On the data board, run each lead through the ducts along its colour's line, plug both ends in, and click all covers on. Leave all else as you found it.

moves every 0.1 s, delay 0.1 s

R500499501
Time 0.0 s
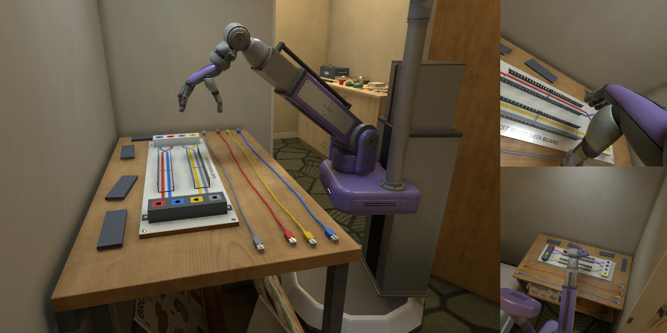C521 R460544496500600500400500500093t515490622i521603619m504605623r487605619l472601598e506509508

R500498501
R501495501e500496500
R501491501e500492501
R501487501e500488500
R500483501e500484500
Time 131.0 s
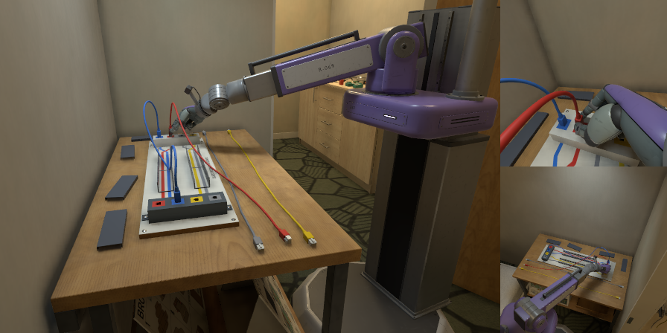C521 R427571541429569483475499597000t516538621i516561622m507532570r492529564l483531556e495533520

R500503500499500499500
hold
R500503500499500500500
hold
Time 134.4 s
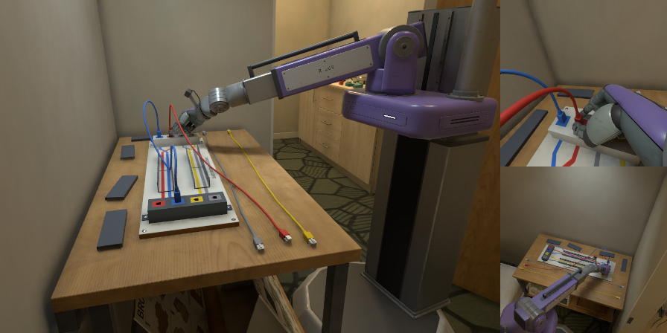C521 R427574541430569483475499597000t519537621i517565622m507532570r492529564l483531556e495535519

R516488504
R519484505500499499500
R520484504501496498500t498496501i499502500m500500503r500501506l500500506
R518485502502493497500t497493501m500502510l500499507
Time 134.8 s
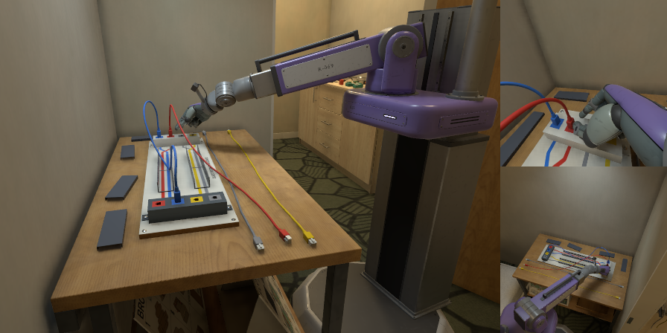C521 R433569542430570482474499597000t519538620i517564622m507532570r492529564l483531556e500531521

R512489501502494498500t497493501m500501508l500500507
R507493501501496498500t497496501i499501500m500503511r499502507l500501508
Ri499499500r499502507
R501499500t499499500m499502507l500501506
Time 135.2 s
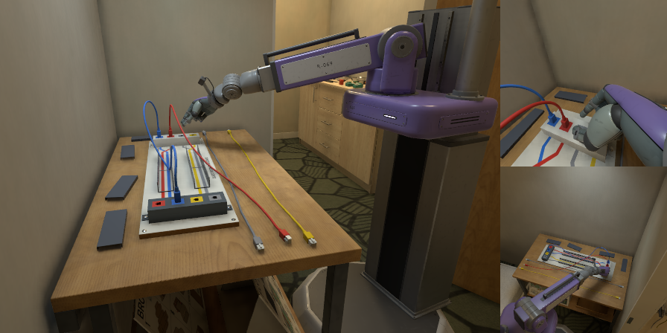C521 R438565543434572479467498594004t516531622i516566622m507534581r492530573l482531565e506526523

Ri500499500m499501503
Rm500501503r500500501
Rm500501502l500501502
R499500500 B499500500
R497500500 B497501500
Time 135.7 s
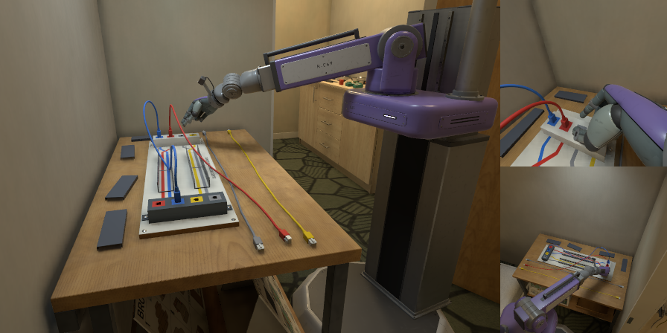C521 R438565543434572479467498594005t515530622i515565623m506536586r491531578l482532569e506526523

R495499500 B495502500
R493499500 B493503500
R491499500 B491504500
R489499500 B489505500
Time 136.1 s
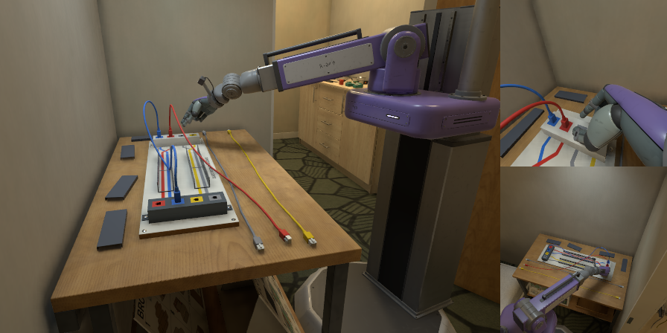C521 R438565543434572479467498594006t515530622i515565623m506536587r491531578l482532570e506526523

R487499499 B487505500
R486499500 B486505500
R485499500 B486505500
R485499500 B485506500
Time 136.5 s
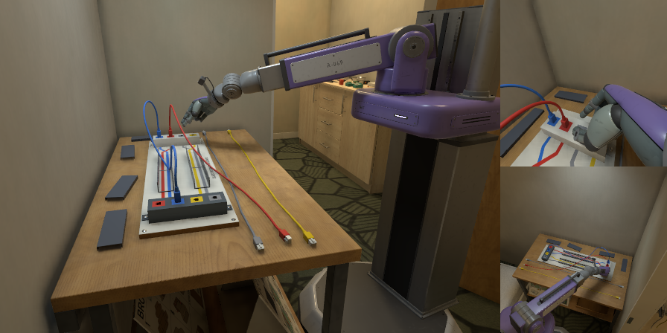C521 R438565543434572479467498594006t515530622i515565623m506536587r491531578l482532570e506526523

R484500499 B485506500
R485499500 B485506500
R485499500 B486506500
R485500500 B486506500
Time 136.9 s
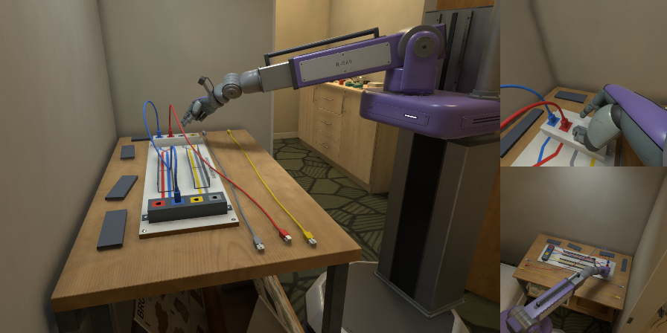C521 R438565543434572479467498594006t515530622i515565623m506536587r491531578l482532570e506526524

R487500499 B487505501
R488500499 B488505501
R490499500 B490504500
R492499500 B492503500
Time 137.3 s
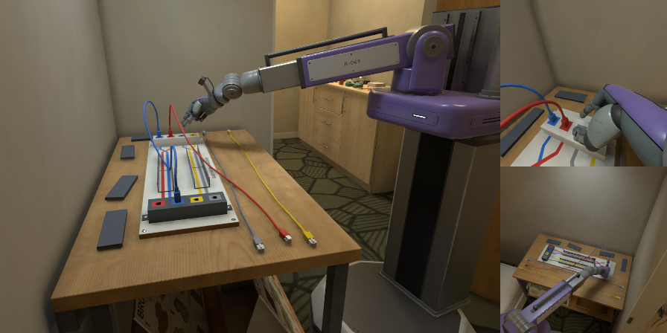C521 R438565542434572478467498594006t515530622i515565623m506536587r491531578l482532570e506527524

R493499500 B493503500
R496499500 B495502500
hold
R500500500
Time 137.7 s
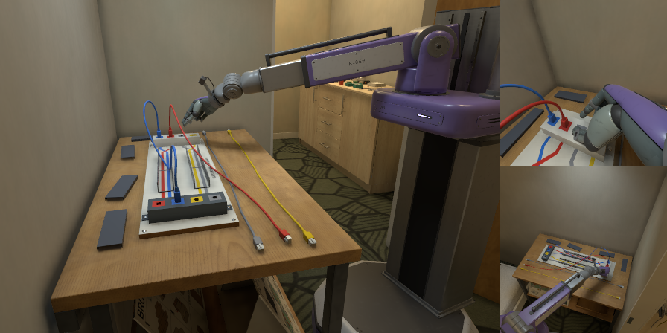C521 R438565543434572478467498594006t515530622i515565623m506536587r491531578l482532570e507527524

hold
hold
hold
R504495500501498499500t500497500i500503500
R509491500501495498500
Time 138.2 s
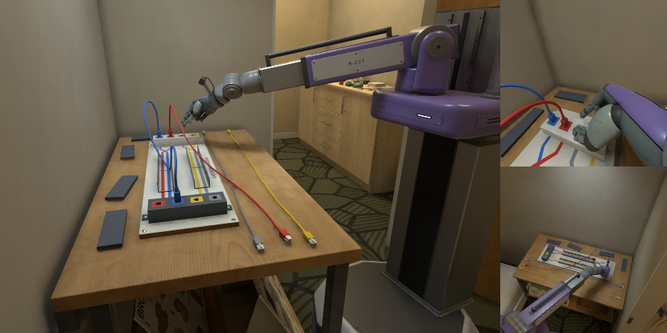C521 R438565543435572478467498594006t515530622i515565623m506536587r491531578l482532570e507527524

R516485501502490495500
R521480501503487493500
R525476502504485493500
R527474500504483493500
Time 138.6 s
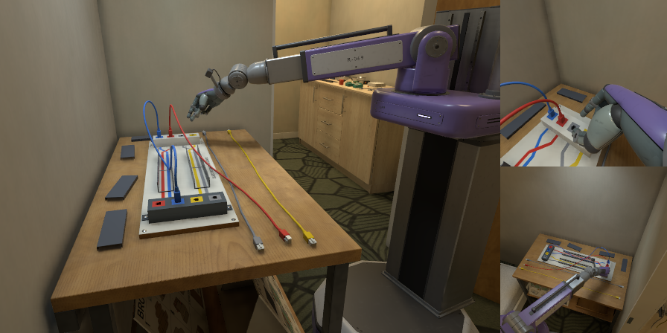C521 R445558543444578472453498588010t515527622i515567622m506536587r491531578l482532570e512520528

R527475496504483493500
R528477489504482493500
R528480477503482495500
R527482466502482497500
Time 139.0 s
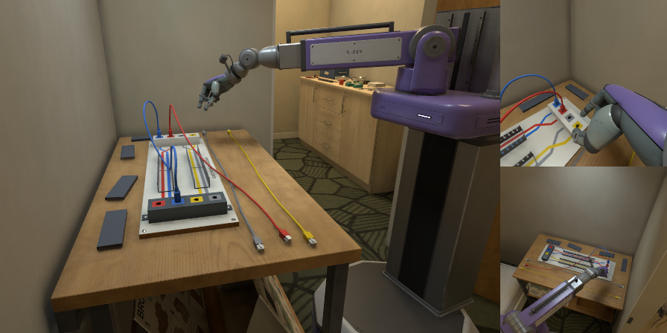C521 R457549539459584465433499574010t515527622i515567622m506536587r491531578l482532570e521509532

R518487456500484500500
R507491451499485502500
R499494447498485503500
R496494446498486503500
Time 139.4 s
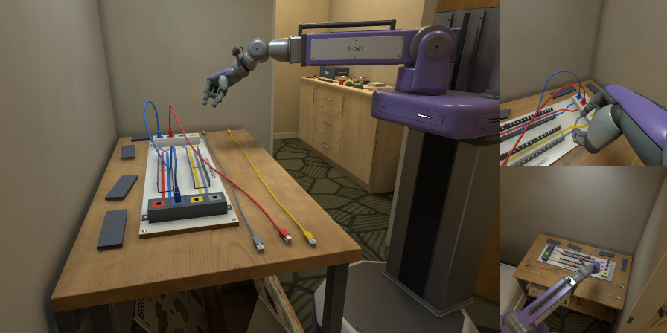C521 R464544521468584457418498557010t515527622i515567622m506536587r491531578l482532570e529504525

R496496446498486503500
R498497444498486502500
R501499445499486501500
R503501445499487501500
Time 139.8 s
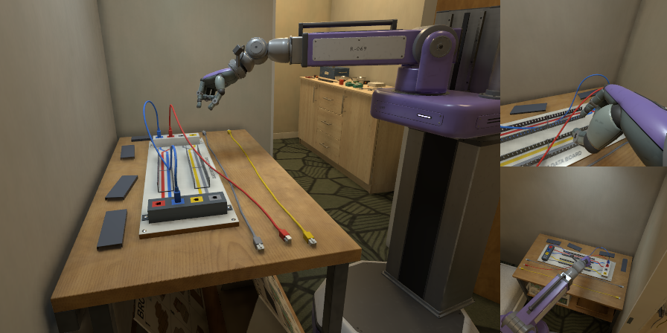C521 R463542498474583450409496540010t515527622i515567622m506536587r491531578l482532570e527504514

R506503445499487501500
R508504445500486501500
R511505447501486500500
R513507447501487499500
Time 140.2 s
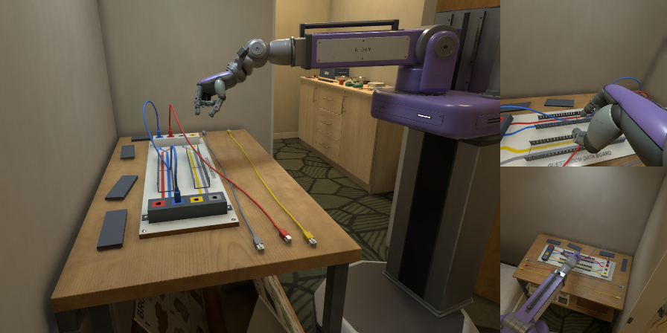C521 R466543475483583446403494522010t515527622i515567622m506536587r491531578l482532570e527505502

R516508447501487499500
R518509449501486499500
R521510450501486499500
R523510451501486498500
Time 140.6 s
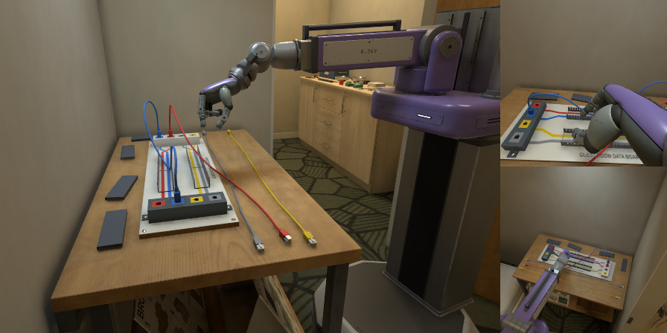C521 R473547454494584446400495503010t515527622i515567622m506536587r491531578l482532570e528506489

R525511452502487498500
R526512452502487498500
R527513454502487499500
R528515455502488499500
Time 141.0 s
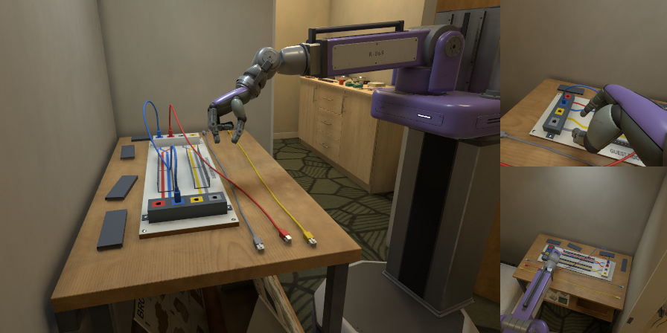C521 R484551434506585448401498484010t515527622i515567622m506536587r491531578l482532570e531509477

R529518457501490499500
R529520458501491499500
R529523461501493499500
R529527463501494499500
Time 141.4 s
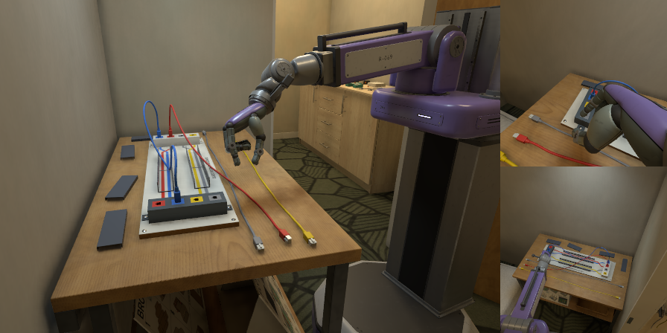C521 R496559416514587452405499470010t515527622i515567622m506536587r491531578l482532570e536514464

R529530466
R528532468
R523530472
R516526476
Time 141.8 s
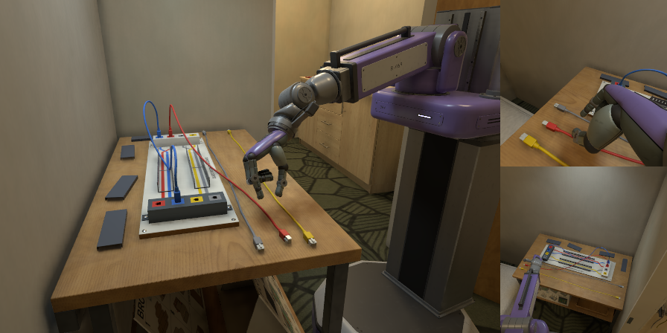C521 R508572402516587453406500467010t515527622i515567622m506536587r491531578l482532570e544523453

R509518483
R505509490
R502503497
hold
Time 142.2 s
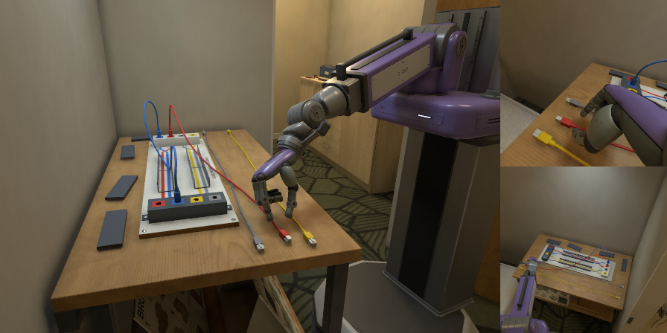C521 R511579395516587453406500467010t515527622i515567622m506536587r491531578l482532570e547530446

hold
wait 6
R500499502
hold
hold
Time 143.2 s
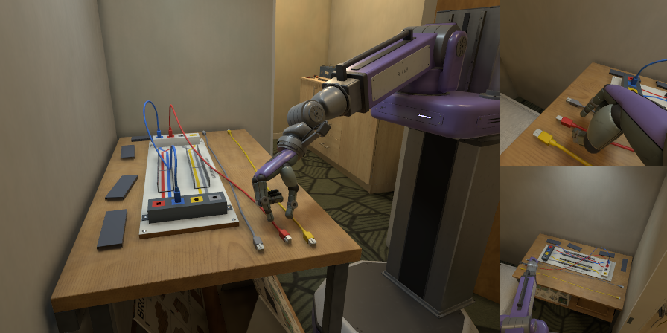C521 R511579396516587453406500467010t515527622i515567622m506536587r491531578l482532570e547530446

hold
R501502495
R503505489
R504508486
R503509488
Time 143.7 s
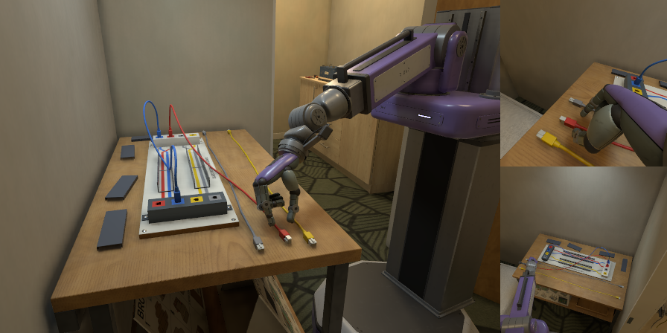C521 R512581393517587453406500467010t515527622i515567622m506536587r491531578l482532570e548531444

R502509491
R502508495
hold
R501501500
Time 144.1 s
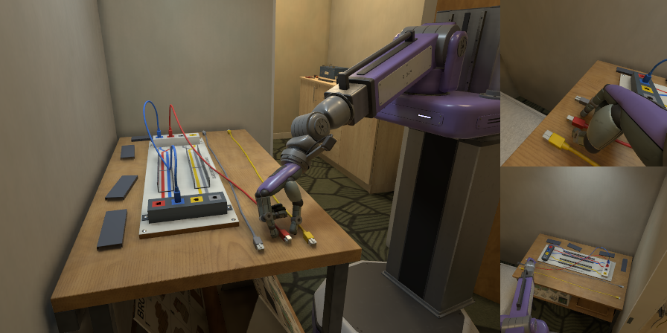C521 R513584389516587453406500467010t515527622i515567622m506536587r491531578l482532570e548535440

R500499501
R500499501
Rt500501500i500503500
Rt500505500i499500500
hold
Ri500499500
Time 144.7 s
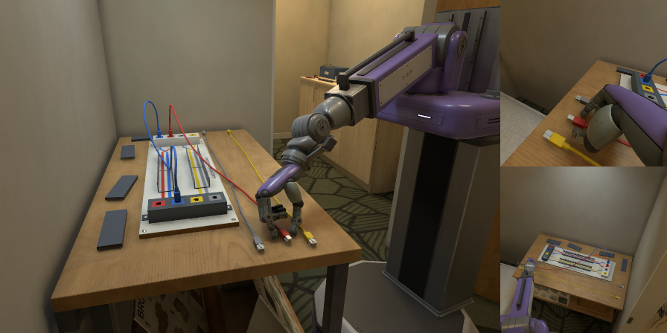C521 R513585389516587453406500467009t515528622i515569623m506536587r491531578l482532570e548535440

Rt500504500i500499500
Ri500499500
Rt500503500
Rt500503500i500499500
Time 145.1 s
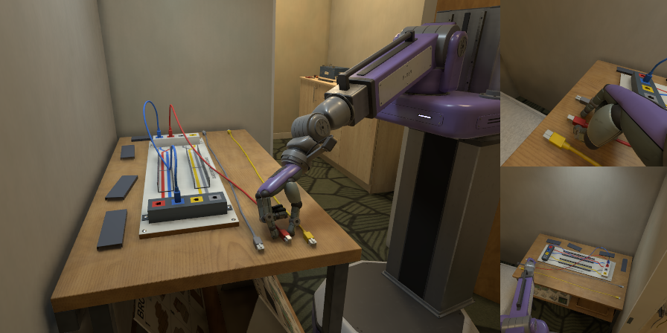C521 R513585389516587453406500467003t515533622i515567623m506536587r491531578l482532570e548535440

Rt500503500i500499500
Ri500499500
Rt499503500i500498500
Rt499503500
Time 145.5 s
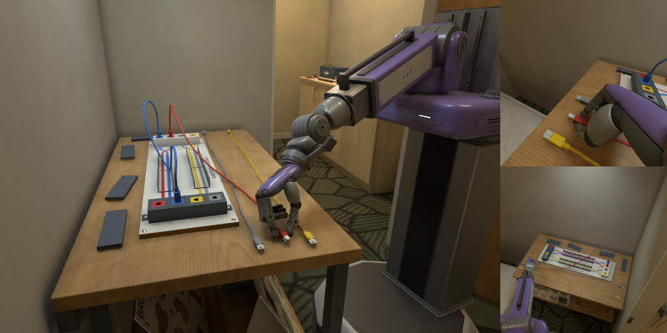C521 R513585389516587453406500467000t516536622i515566623m506536587r491531578l482532570e548535440

Ri500498500
Rt500503500i500496499
Rt500504500i501495499
Rt500502499i500498500
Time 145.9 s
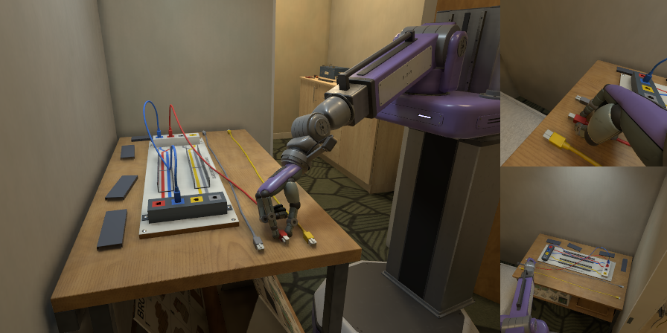C521 R513585389516587453406500467000t515538622i515565623m506536587r491531578l482532570e548535440

Rt501510496i501491499m500499497r500499497l501500499
Rt502516492i502484496m500498496r500499496l501499496
Rm500498496l502499496
Rt501509496i501491498m500498496r500499496l502499496
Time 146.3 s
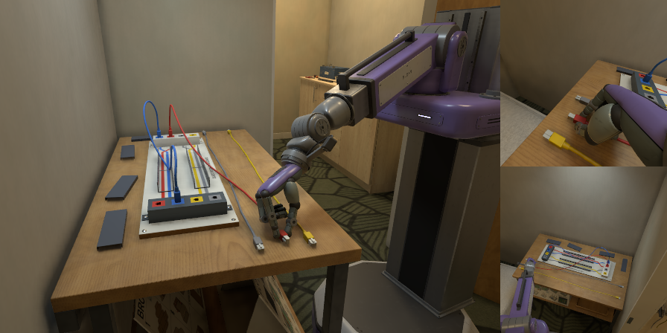C521 R513585389516587453406500467000t515540622i516563622m506536585r491531577l482532568e548535440

Rt501507498i501493499m501498496r500499496l502500496
Rm501498496r500499496l501499496
Rt501507497m501498496r500499496l501499496
Rt501508497i501494499m500499496r500499496l500499496
